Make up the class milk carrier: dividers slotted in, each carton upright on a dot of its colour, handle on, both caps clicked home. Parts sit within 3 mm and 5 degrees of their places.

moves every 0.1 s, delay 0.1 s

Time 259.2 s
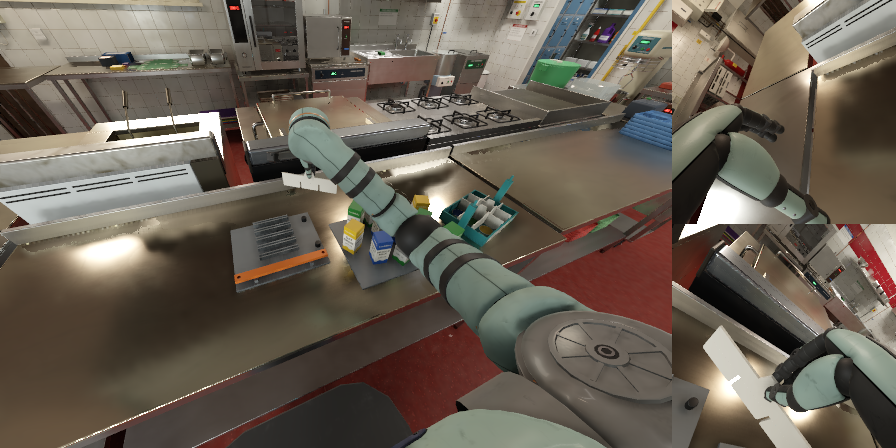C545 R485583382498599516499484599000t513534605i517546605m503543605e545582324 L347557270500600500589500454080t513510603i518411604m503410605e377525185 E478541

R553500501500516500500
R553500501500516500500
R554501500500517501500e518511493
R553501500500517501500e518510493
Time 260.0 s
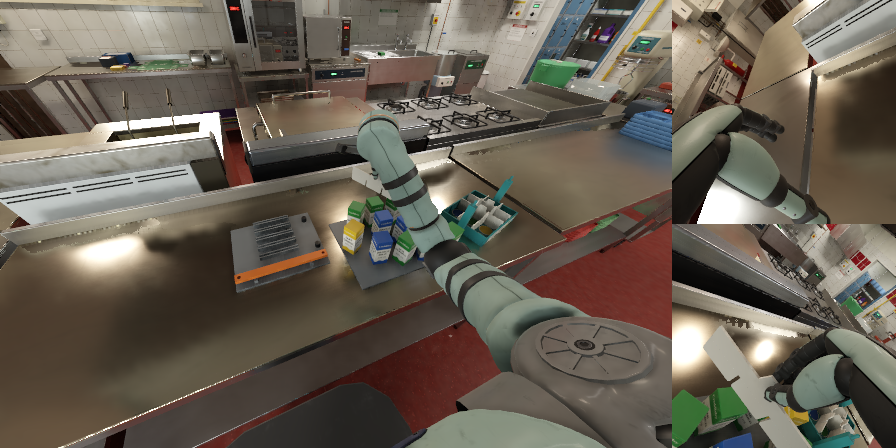C545 R531583384503599517547484587000t513534605i517546605m503543605e560593318 L347557270500600500589500454080t513510603i518411604m503410605e377525185 E478541

R553500500500517500500e516503495
R553501501500517500500
R552500501501516501500
R548500500501515501500
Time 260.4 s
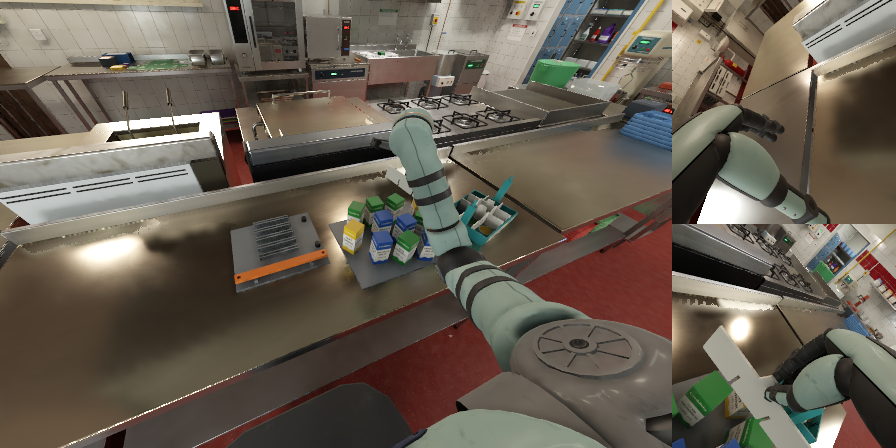C545 R555583385506599516567484573000t513534605i517546605m503543605e567594316 L346557270500600500589500454080t513510603i518411604m503410605e377525186 E478541

R537500499500512500500e515496498
R525499499500508499500
R513499500
R504499499500501500500
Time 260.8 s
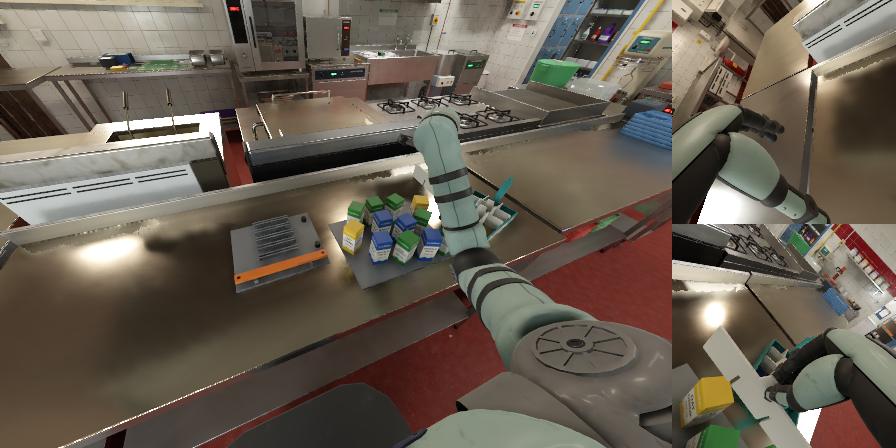C545 R571584385508599515579485559000t513534605i517546605m503543605e574594315 L346557270500600500589500454080t513510603i518411604m503410605e376525186 E478541

hold
hold
hold
hold
